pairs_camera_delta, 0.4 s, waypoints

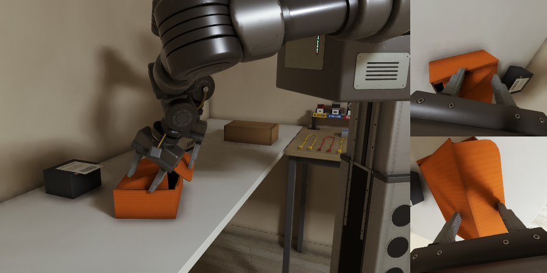R -80 62 882, -28 93 23, 96 28 5, 76. L -152 104 791, -46 78 43, -83 -55 12, 55. Base. Camera 1191, 0 -97 -23

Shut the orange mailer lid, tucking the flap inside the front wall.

R: position x=-22 y=-6 z=-2 rotation rx=+0.2 ry=+1.1 rz=-4.6 grip=-1 | L: position x=-1 y=+6 z=+0 rotation rx=-0.5 ry=+0.2 rz=-0.1 grip=+1 | base forward=+0 left=+0 turn_left=+0.0
